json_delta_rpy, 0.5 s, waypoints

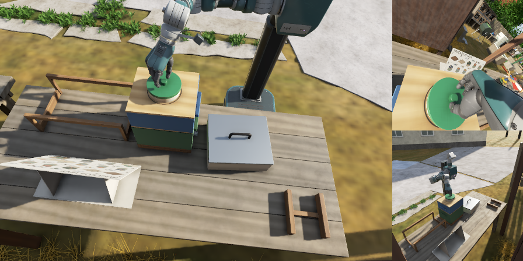R 565 -542 382, -1 0 -100, 87 -49 -1, 22, tips 15 23 124, 15 77 125, 7 43 74, -10 40 64, -21 39 58. Base. Camera 1147 -398 1052, -50 0 -87, -10 99 5

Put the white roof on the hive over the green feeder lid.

{"arm": {"position": {"x": -0.5, "y": -0.3, "z": 9.7}, "rotation": {"roll": 0.0, "pitch": -0.2, "yaw": 0.0}, "thumb": {"thumb_x": 0.3, "thumb_y": -2.2, "thumb_z": 0.6}, "index": {"index_x": -0.2, "index_y": -3.7, "index_z": 0.5}, "middle": {"middle_x": -1.0, "middle_y": 0.0, "middle_z": 0.7}, "ring": {"ring_x": 0.0, "ring_y": 0.2, "ring_z": 1.6}, "little": {"little_x": 0.2, "little_y": 0.2, "little_z": 1.8}}, "base": {"forward": 0.0, "left": -0.1, "turn_left": 0.0}}
